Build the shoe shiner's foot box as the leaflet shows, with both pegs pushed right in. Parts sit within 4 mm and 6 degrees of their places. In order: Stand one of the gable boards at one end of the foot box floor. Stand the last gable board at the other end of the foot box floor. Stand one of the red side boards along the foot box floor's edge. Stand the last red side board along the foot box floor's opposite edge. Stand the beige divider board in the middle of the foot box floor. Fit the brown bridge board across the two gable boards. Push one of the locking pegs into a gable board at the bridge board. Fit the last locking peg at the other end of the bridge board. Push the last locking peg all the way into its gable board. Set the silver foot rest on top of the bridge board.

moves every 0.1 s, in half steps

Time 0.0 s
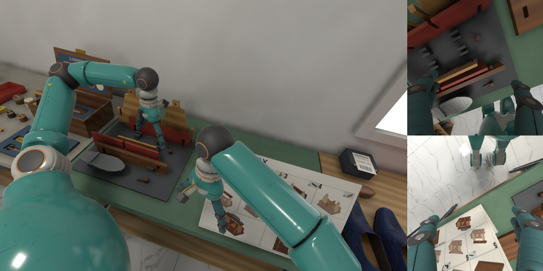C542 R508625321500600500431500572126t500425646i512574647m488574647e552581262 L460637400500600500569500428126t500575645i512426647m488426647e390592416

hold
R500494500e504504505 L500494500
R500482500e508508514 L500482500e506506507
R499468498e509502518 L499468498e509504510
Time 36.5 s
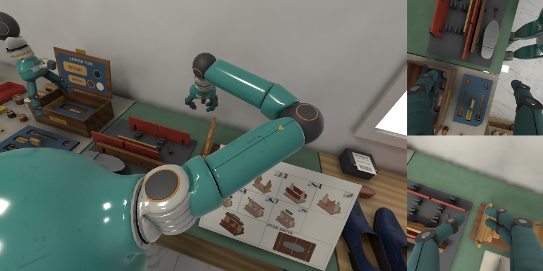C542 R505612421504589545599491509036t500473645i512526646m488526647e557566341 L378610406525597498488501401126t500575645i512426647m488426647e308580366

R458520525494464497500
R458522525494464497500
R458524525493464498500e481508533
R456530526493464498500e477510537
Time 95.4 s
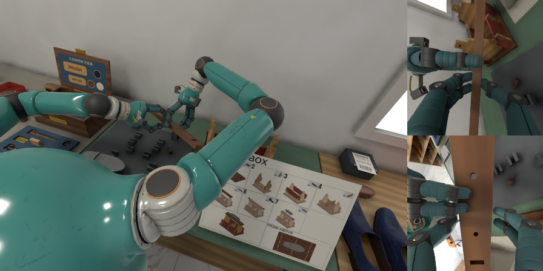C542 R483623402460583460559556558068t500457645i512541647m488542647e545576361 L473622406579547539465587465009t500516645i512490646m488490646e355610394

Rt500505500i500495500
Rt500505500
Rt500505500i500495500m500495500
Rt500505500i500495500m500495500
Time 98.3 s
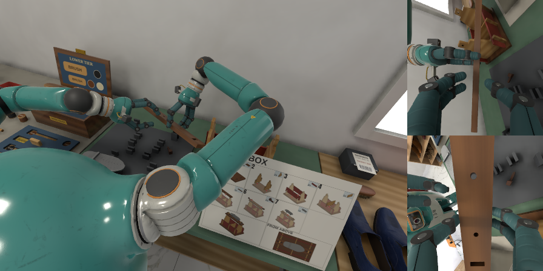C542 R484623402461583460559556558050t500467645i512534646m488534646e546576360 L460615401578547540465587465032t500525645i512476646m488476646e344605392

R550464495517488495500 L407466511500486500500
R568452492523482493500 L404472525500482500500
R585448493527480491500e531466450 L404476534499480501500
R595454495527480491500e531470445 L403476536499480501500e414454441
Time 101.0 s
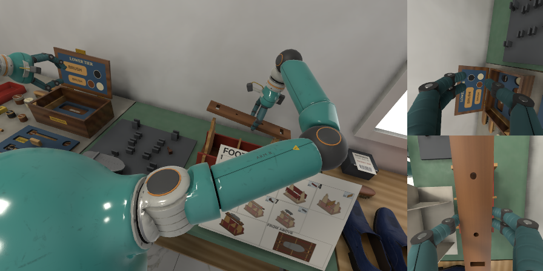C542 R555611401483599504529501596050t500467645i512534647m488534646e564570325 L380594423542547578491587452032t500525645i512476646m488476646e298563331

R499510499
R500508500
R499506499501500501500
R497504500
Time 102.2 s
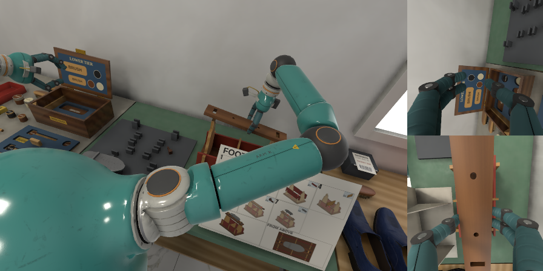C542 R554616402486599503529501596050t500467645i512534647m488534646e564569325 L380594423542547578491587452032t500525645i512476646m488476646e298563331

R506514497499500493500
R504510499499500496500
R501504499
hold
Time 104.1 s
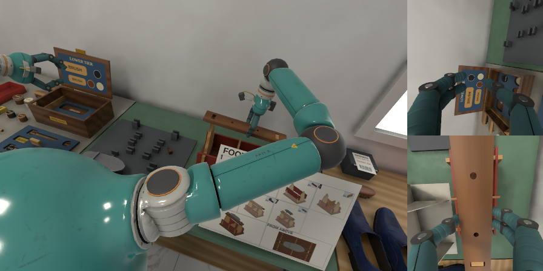C542 R554620402492600502529501596050t500467645i512534647m488534646e564570326 L380594423542547578491587452032t500525645i512476646m488476646e298563331

R506500497501500499500
R501502499500500497500
R496502501
R496502501499500499500
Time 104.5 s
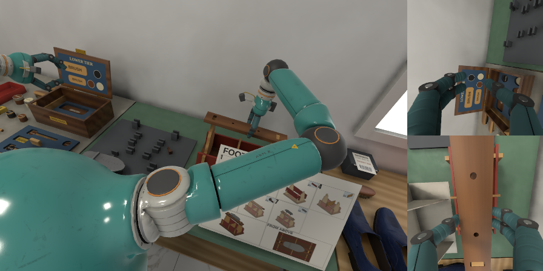C542 R554620402493600502530500596050t500467645i512534647m488534646e564570326 L380594423542547578491587452032t500525645i512476646m488476646e298563331

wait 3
Rt500532489i500472492
hold
hold
R500508500500500497500
R499518501499500496500
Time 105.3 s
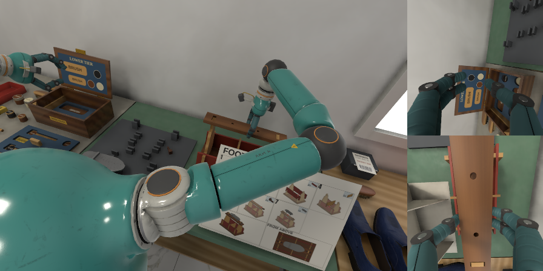C542 R554621402494600501530500596050t500467645i512534647m488534646e564570326 L380594423542547578491587452032t500525645i512476646m488476646e298563331

R497524500
R499522499499500499500
R500516500
R500512500
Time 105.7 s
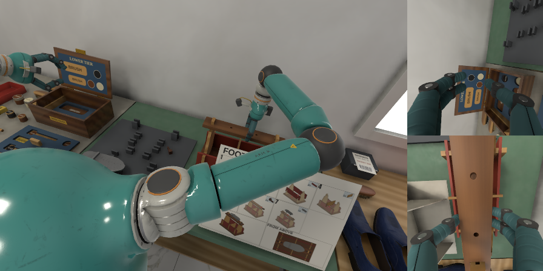C542 R554626402496600500530501596050t500467645i512534647m488534646e565571327 L380594423542547578491587452032t500525645i512476646m488476646e298563331

R500508500
R500504500
hold
Rt500525493i500479495m500480496
Rt500509498i500493499m500493499
Rt500499500i500501500m500501500
Rt500498500i500502500m500502500
Rt500497500i500503500m500503500
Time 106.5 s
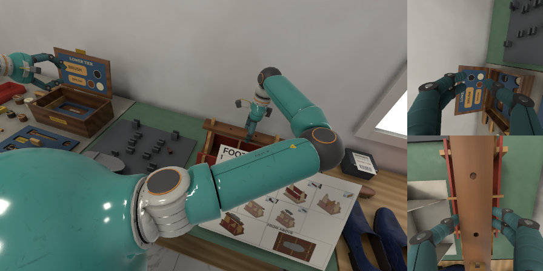C542 R554627402496600500530501596055t500464645i512536647m488536646e565572327 L380594423542547578491587452032t500525645i512476646m488476646e298563331

Rt500497500i500504500m500504500
Rt500490500i500508500m500509500
Rt500492500m500507500
Ri500504500m500504500
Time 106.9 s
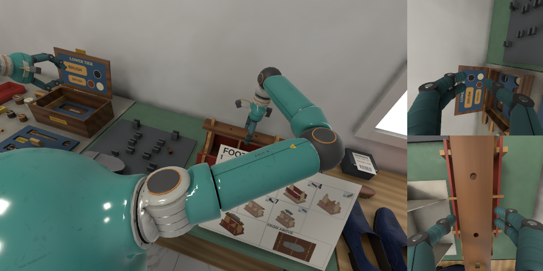C542 R554627402496600500530501596070t500456645i512543647m488543646e565572327 L380594423542547578491587452032t500525645i512476646m488476646e298563331

hold
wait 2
R500478500
R494456500t500505500i500496500m500496500
R472444499501510499500t500513500i500488500m500488500
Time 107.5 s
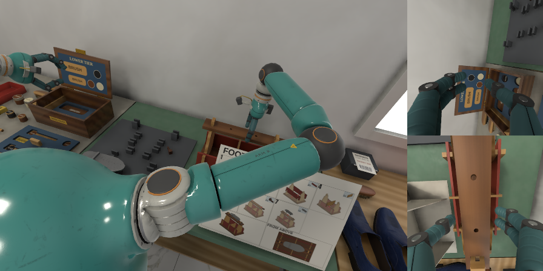C542 R554624402496600500530501596071t500455645i512543647m488543646e564571327 L380594423542547578491587452032t500525645i512476646m488476646e298563331

R446444497500520497500i500488500m500488500
R424456496500530497500t500512500i500488500m500488500
R412474496500534497500t500504500i500497500m500497500
R407484493500536497500t500508499i500493499m500494499e488486522
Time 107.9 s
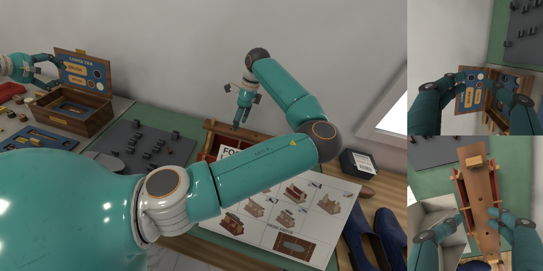C542 R539613401499600501548499588043t500470645i512530647m488530646e563568330 L380594423542547578491587452032t500525645i512476646m488476646e298563331

R405490494501538499500t500503500i500496500m500497500e485484528
R405496494501538499500t500504500i500495500m500496500
R405502494501536499500i500497500m500496501
R407508490501536499500t500511497i500491498m500492498
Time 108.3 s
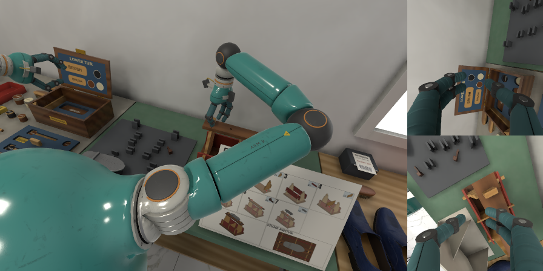C542 R518612399502600502570497571034t500475645i512525647m488526646e559566337 L380594423542547578491587452032t500525645i512476646m488476646e298563331

R409518489500538500500t500500501i500499500m500498500
R411536489499538499500t500498501
R417554492500536497500e472504550
R426566502501536499500e471512551
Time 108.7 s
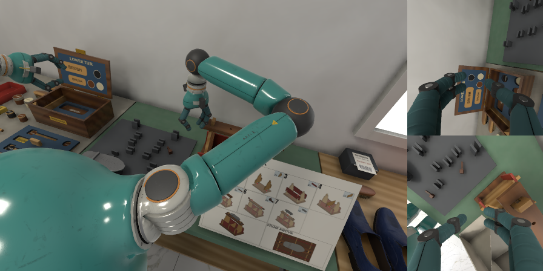C542 R499619397505600501587495550030t500476645i512523646m488523646e553566347 L380594423542547578491587452032t500525645i512476646m488476646e298563331

R437570517501538499500e465520556
R445574531501538499500e460528560
R450574540501536499500e456530559
R455582543500536497500e455538557
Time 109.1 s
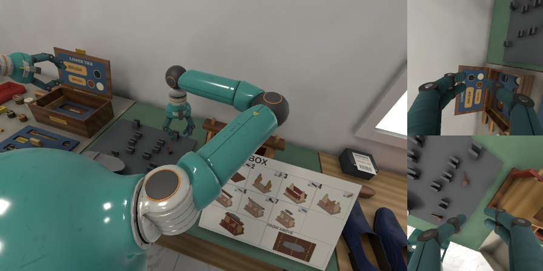C542 R486635403507600500597493524031t500475645i512524647m488524646e545572360 L380594423542547577491587452032t500525645i512476646m488476646e298563331

R460580545501534499500e452538552
R469582537501526499500e461540541
R478578526501520499500
R487568515501512499500
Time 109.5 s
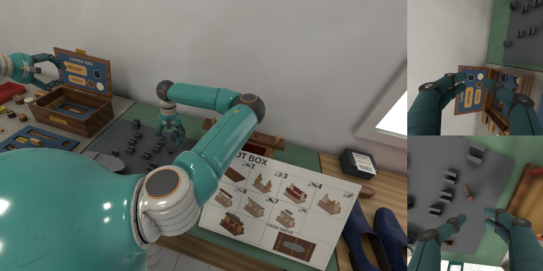C542 R479653411508600499600492503031t500475645i512524647m488524646e535581370 L380594423542547577491587452032t500525645i512476646m488476646e298563331

R493552507
R499538501
R500526500
R501514499
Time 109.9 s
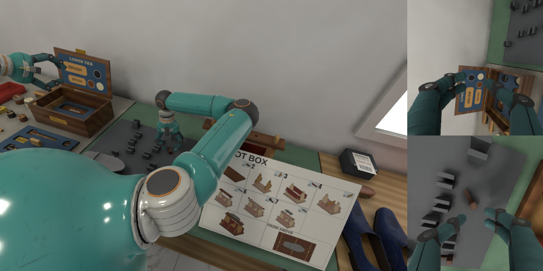C542 R478662412509600499600491501031t500475645i512524647m488524646e534586372 L380594423542547578491587452032t500525645i512476646m488476646e298563331

R500504500
hold
hold
hold
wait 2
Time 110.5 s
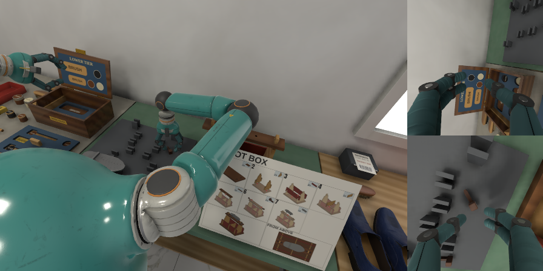C542 R478663412509600500600491501031t500475645i512524647m488524646e534586372 L380594423542547578491587452032t500525645i512476646m488476646e298563331

R500516503501504501500
R498532504
R500536503500502503500
R500530500
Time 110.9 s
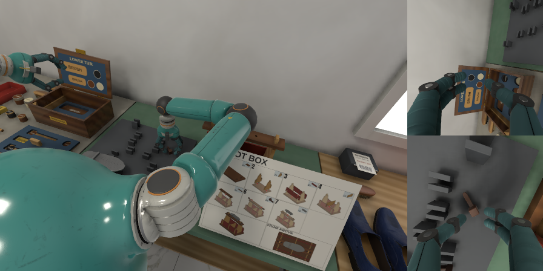C542 R478669412507600500600493499031t500475645i512524647m488524646e534589372 L380594423542547577491587452032t500525645i512476646m488476646e298563331

R500518500
hold
hold
Rt500504500i500496500m500496500
Rt500505500i500495500
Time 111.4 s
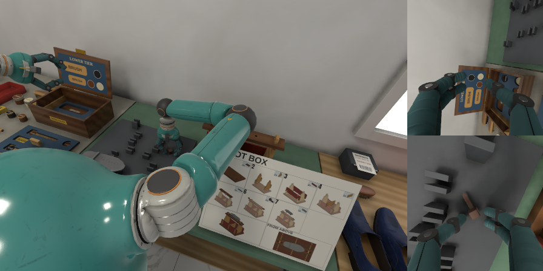C542 R478670412507600500600493499031t500476645i512524647m488524646e534591372 L380594423542547578491587452032t500525645i512476646m488476646e298563331

Ri500495500m500496500
Rt500505500i500495500m500496500
Rt500504500i500495500m500496500
Rt500505500i500495500m500496500
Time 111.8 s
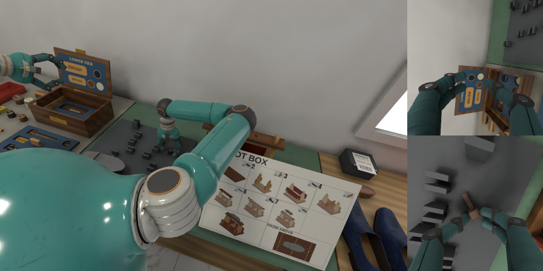C542 R478670412507600500600493499018t500482645i512517647m488518646e534591372 L380594423542547578491587452032t500525645i512476646m488476646e298563331

Rt500505500i500495500m500496500
Rt500504500i500495500m500496500
Rt500499500i500499500m500495500
Rt500499500m500495500
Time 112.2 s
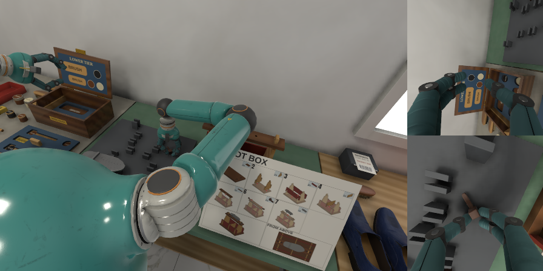C542 R478670412507600500600493499011t500485646i512514647m488513646e534591372 L380594423542547578491587452032t500525645i512476646m488476646e298563331

Ri500500499m500495500
Rm500495500
Rm500495500
Rm500495500
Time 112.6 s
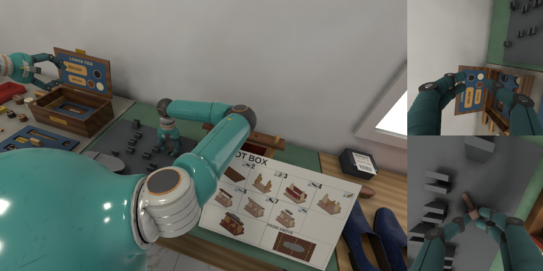C542 R478670412507600500600493499009t500484646i512514647m488507647e534591372 L380594423542547578491587452032t500525645i512476646m488476646e298563331

Rt500505498i500497499m500499499
Rt500509497i500494498m500497498
Rt500511496i500491497m500495497
Rt500508497
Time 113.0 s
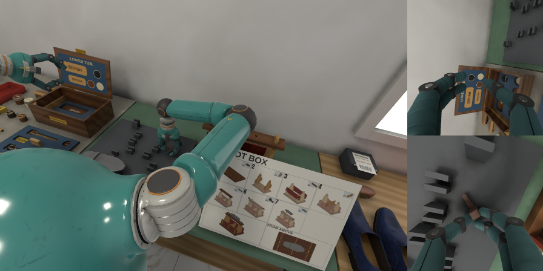C542 R478670412507600500600493499004t500488645i512515647m488503645e534591372 L380594423542547578491587452032t500525645i512476646m488476646e298563331

Rt500508497i500489496
Rm500498499
Ri500488496
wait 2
R500478500e500480500
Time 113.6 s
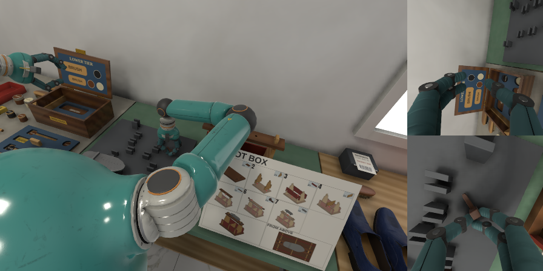C542 R478670412507600500600493499002t500489645i512514647m488500643e534591372 L380594423542547578491587452032t500525645i512476646m488476646e298563331

R503454497
R516432482500494497500
R531424463499488496500
R545426448497484497500
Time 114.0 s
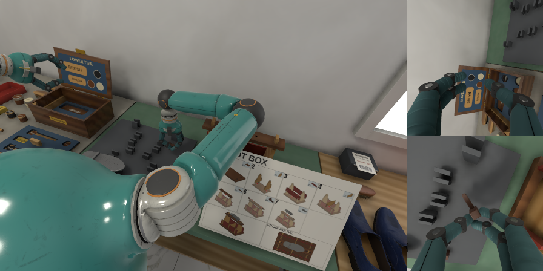C542 R480659410508600500600492502002t500489645i512514647m488500643e538582368 L380594423542547578491587452032t500525645i512476646m488476646e298563331

R557434440497482497500
R561440436497480494500
R564444436497478494500
R571446444496478496500
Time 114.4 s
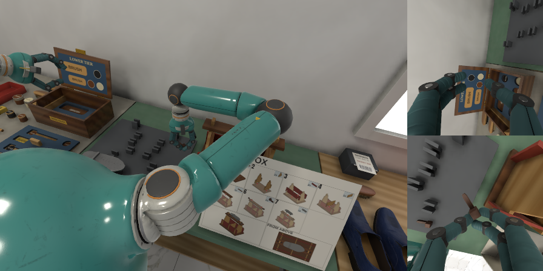C542 R494643395512599501598488518002t500489645i512514647m488500643e551574354 L380594423542547578491587452032t500525645i512476646m488476646e298563331

R579444453495478494500e548464419
R585444466496478493500
R587448477497478494500
R593450489497480494500
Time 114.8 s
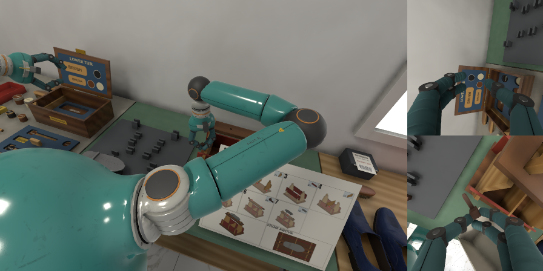C542 R513631387515599501593485535002t500489645i512514647m488500643e560568336 L380594423542547578491587452032t500525645i512476646m488476646e298563331

R595452500497480494500
R596454507497480494500
R597456512497480494500
R599458510497480494500
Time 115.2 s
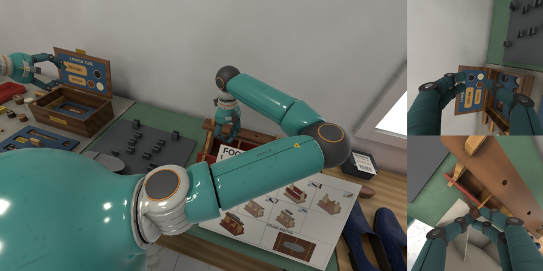C542 R534621388518598502586483548002t500489645i512514647m488500643e564567323 L380594423542547578491587452032t500525645i512476646m488476646e298563331

R600462509497482494500
R602466508497482494500t500507497i500487495
R603468506497484494500
R605472502497484494500
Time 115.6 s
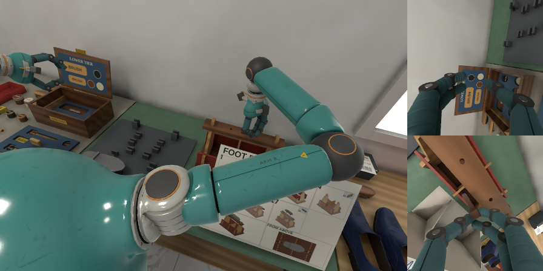C542 R556613390521598503578481559002t500489645i512514647m488500643e565566316 L380594423542547578491587452032t500525645i512476646m488476646e298563331

R603478501499484496500
R605482496499486496500
R605486494499488496500
R598496495499488496500
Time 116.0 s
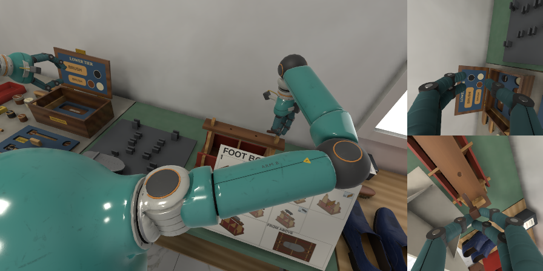C542 R579609389523597504571481567002t500489645i512514647m488500643e566567313 L380594423542547578491587452032t500525645i512476646m488476646e298563331

R585508496499490496500
R560524497500492497500
R533536497
R513534499
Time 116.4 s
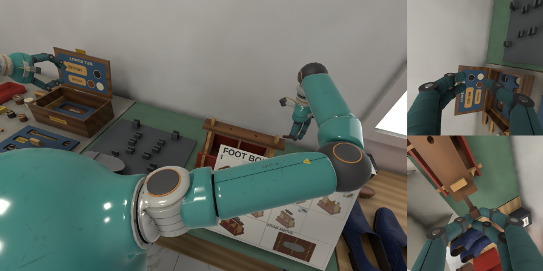C542 R593614388524597505567480571002t500489645i512514647m488500643e566568312 L380594423542547578491587452032t500525645i512476646m488476646e298563331

R503526500
R500514500
hold
hold
hold
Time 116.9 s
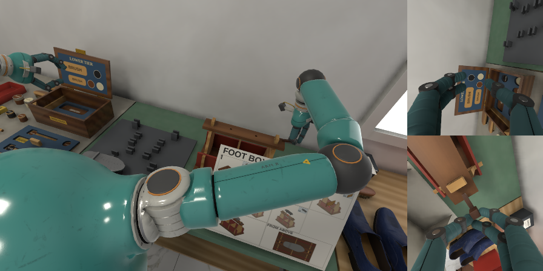C542 R593617388524597505567480571002t500489645i512514647m488500643e567568311 L380594423542547578491587452032t500525645i512476646m488476646e298563331

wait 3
R496506501
R490510504t500506498
R490512504
R491510502
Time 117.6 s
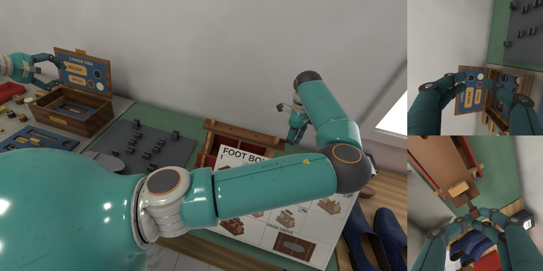C542 R592619389524597505567479571002t500488645i512514647m488500643e567568312 L380594423542547578491587452032t500525645i512476646m488476646e298563331

R493506501
R493504501
R494502503501500504500
R494502503502500509500
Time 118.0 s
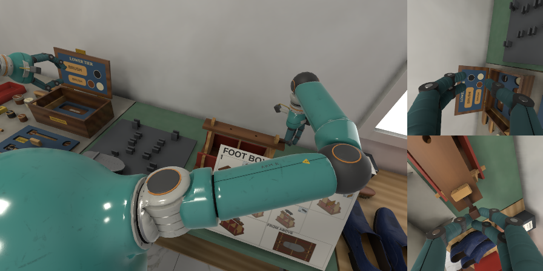C542 R590620389523597505567480571002t500488645i512514647m488500643e567569312 L380594423542547578491587452032t500525645i512476646m488476646e298563331

R494504503504500510500
R496504501505500512500
R497504500504500513500
R497504500502500511500
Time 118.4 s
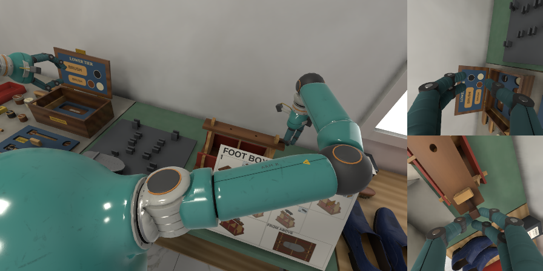C542 R589621390514599508569484571002t500488645i512514647m488500643e567569311 L380594423542547578491587452032t500525645i512476646m488476646e298563331

hold
hold
hold
Rt500507497i500487494m500499500
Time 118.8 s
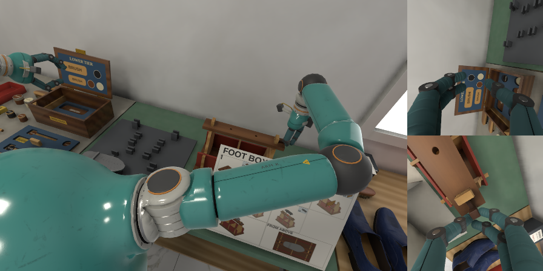C542 R589621390512599509569485571002t500488645i512514647m488500643e567569311 L380594423542547578491587452032t500525645i512476646m488476646e298563331

hold
hold
hold
Rt500504499i500494498
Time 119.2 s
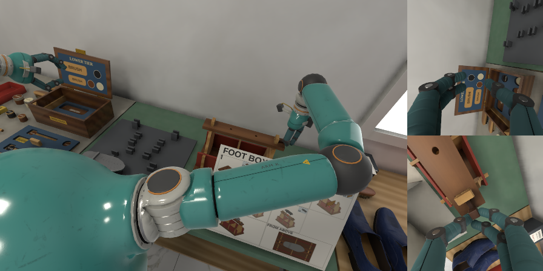C542 R589621390512599509569485571002t500487645i512513646m488499643e567569311 L380594423542547578491587452032t500525645i512476646m488476646e298563331

Rt500501500i500500501
Rt500499500i500501500m500502500
Rt500497499i500502499m500504500
Rt500496499i500503499m500505500
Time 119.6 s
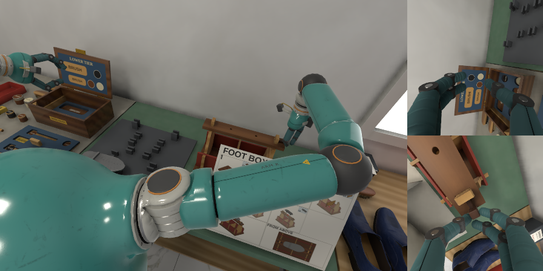C542 R589621390512599509569485571007t500485645i512515646m488502643e567569311 L380594423542547578491587452032t500525645i512476646m488476646e298563331

Rt500492500i500508500m500514502
Rt500494500i500506500m500515502
Rt500497500i500502500m500513502
hold
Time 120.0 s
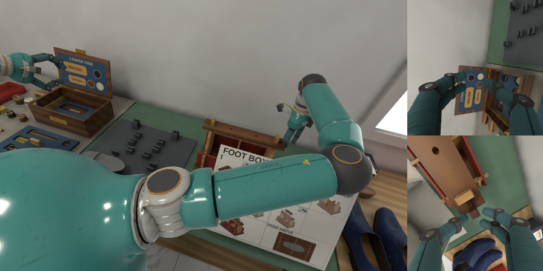C542 R589621390512599509569485571023t500479645i512521646m488516645e567569311 L380594423542547578491587452032t500525645i512476646m488476646e298563331

Rm500504501
R510500499
R527500497m500502501
R534500502
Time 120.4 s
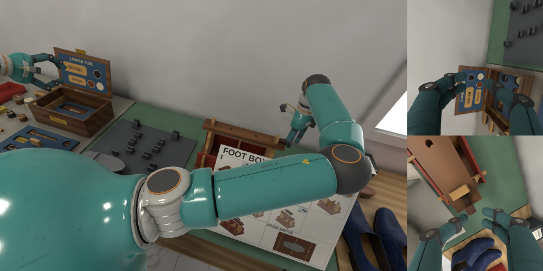C542 R592621390512599509569485571024t500479645i512520646m488519646e567569311 L380594423542547578491587452032t500525645i512476646m488476646e298563331

R526500511
R515500519
R508500520
R502500517
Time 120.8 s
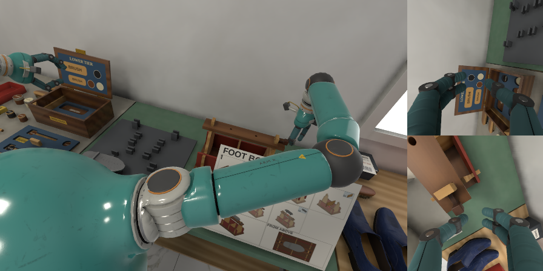C542 R595621393512599509569485571024t500479645i512520646m488520647e567570316 L380594423542547578491587452032t500525645i512476646m488476646e298563331

R495500510
R488500505
R484500504
R483500505
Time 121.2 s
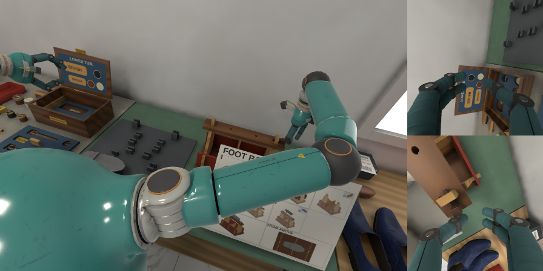C542 R593621395512599509569485571024t500479645i512520646m488520647e566570317 L380594423542547578491587452032t500525645i512476646m488476646e298563331

R484500506
R484500506
R483500505
R487500504
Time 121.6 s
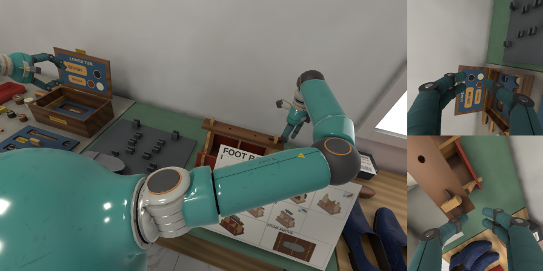C542 R589621396512599509569485571024t500479645i512520646m488520647e566570317 L380594423542547578491587452032t500525645i512476646m488476646e298563331

hold
R500500500
R509500498t500499501
R512496492
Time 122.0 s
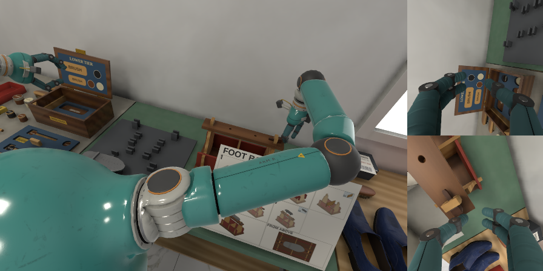C542 R590621395512599509569485571024t500479645i512520646m488520647e566570317 L380594423542547578491587452032t500525645i512476646m488476646e298563331

R511490485
R502482479
R494478476
R491482481
